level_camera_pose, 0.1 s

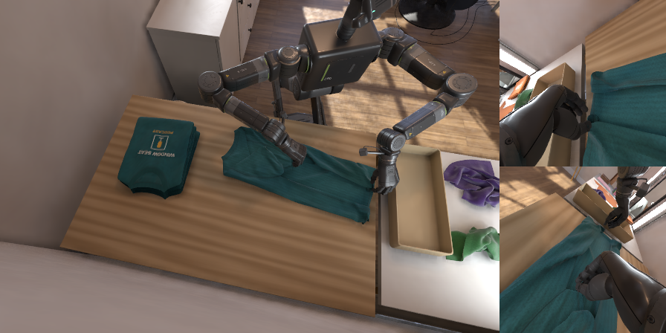R 184 1010 486, 0 100 0, 96 0 -27, 0, tips 15 41 124, 21 51 126, 4 49 125, -13 51 122, -27 53 109. L 503 1006 354, 0 100 0, -18 0 98, 18, tips 15 -31 124, 21 -63 126, 4 -64 125, -12 -64 122, -27 -66 109. Base. Camera 1070, -1 92 40, 100 1 0
R546752372500600500596500473000t500500500i500500500m500500500r500500500l500500500 L626752339500600500482500598018t500500500i500500500m500500500r500500500l500500500 B500500500

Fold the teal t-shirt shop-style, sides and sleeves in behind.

R544756376500600500596500472000t500504499i500496499m500499500l500501500 L626753337500600500485500599018
